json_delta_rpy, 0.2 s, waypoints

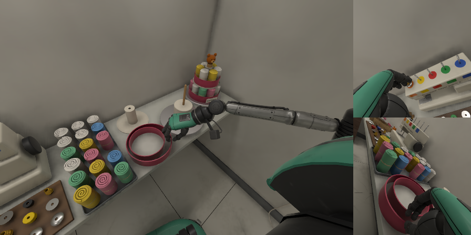R 424 -169 58, 9 21 -97, 39 89 23, 7, tips 16 37 123, 23 59 125, 6 59 124, -10 40 65, -21 39 59. L 352 417 340, 1 0 -100, -86 -51 -1, 96, tips 15 12 123, 21 -106 124, 4 -106 125, -13 -107 122, -28 -104 102. Base. Head -24 39. Camera 135 -35 511, 62 -32 -72, -40 -91 5

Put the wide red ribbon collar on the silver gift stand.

{"right": {"position": {"x": 1.0, "y": -0.4, "z": -4.7}, "grip": 0.11, "thumb": {"thumb_x": -0.8, "thumb_y": -3.9, "thumb_z": 1.5}, "index": {"index_x": 0.6, "index_y": 1.3, "index_z": 0.9}, "middle": {"middle_x": -0.3, "middle_y": 1.4, "middle_z": 1.7}, "ring": {"ring_x": 0.1, "ring_y": 0.1, "ring_z": 1.5}, "little": {"little_x": 0.0, "little_y": 0.3, "little_z": 0.6}}}
